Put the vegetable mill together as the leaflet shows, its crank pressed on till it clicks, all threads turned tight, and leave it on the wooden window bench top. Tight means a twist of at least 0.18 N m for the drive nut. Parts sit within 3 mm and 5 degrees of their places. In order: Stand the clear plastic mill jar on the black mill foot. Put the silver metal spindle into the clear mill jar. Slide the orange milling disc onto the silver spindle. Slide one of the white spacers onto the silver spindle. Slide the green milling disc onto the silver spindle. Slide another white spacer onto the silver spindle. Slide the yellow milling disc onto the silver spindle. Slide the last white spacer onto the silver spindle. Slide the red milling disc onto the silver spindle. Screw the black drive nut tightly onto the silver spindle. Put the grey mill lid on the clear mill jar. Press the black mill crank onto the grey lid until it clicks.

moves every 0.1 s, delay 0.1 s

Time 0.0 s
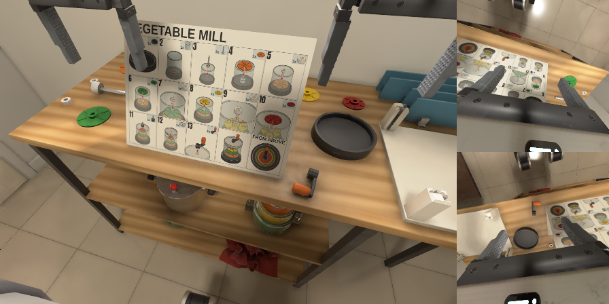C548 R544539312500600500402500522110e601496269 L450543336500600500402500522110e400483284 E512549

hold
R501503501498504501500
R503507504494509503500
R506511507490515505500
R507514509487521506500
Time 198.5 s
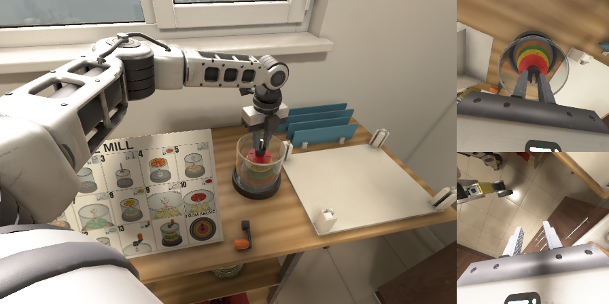C543 R593558260500600500557500582041e619523196 L523604367500600500589500546021e457536340 E534543

L500501500500440500500
L500500500500440500500e501498500
L500500500500441500500
L500500500500441500500
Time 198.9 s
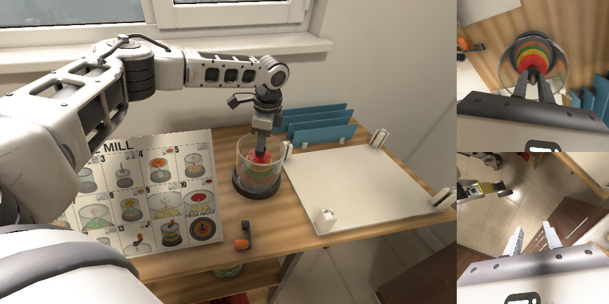C543 R593558260500600500557500582041e619523196 L523605367500600500519500598021e457537340 E534543

L500501500499440500500e501498500
L500500500500440500500
L500499500500441500500
L500500499500441500500
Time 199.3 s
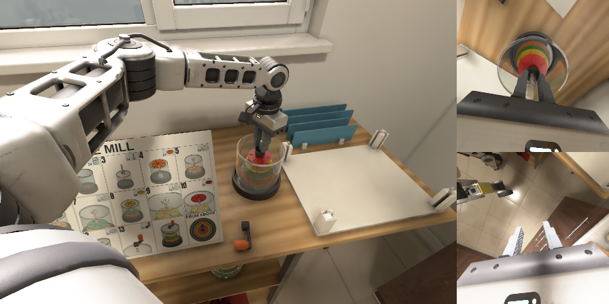C543 R593559260500600500557500583041e619524196 L523605368500600500444500583021e458536340 E534543

L500500500500440500500e499500500
L500500500500440500500
L500500500500441500500e500497500
L500500500500441500500
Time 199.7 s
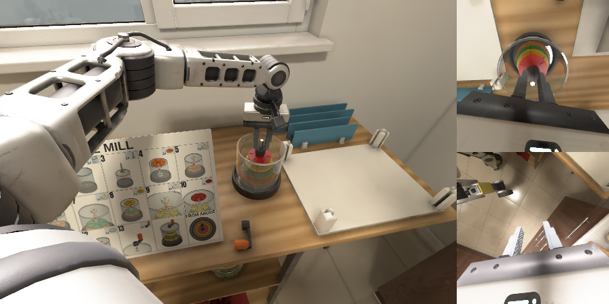C543 R593558260500600500557500582041e619523196 L523604367500600500400500509021e458536340 E534543

L500500500500441500500
L500500500500440500500
L500500501500444500500e500497500
L500500500500465500500
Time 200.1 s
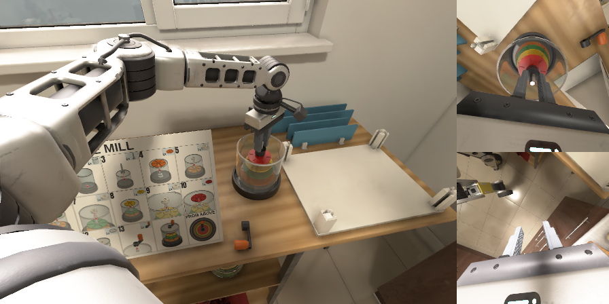C543 R593559260500600500557500582041e619524196 L523605367500600500430500428021e458536340 E534543

hold
hold
hold
hold
hold
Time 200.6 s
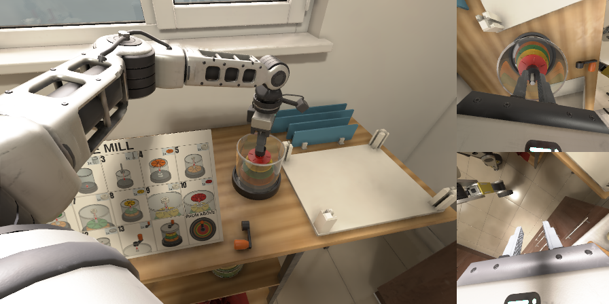C543 R593558260500600500557500582041e619523196 L523604367500600500466500406021e458535340 E534543

L499501500
hold
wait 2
L500500500500500500479
hold
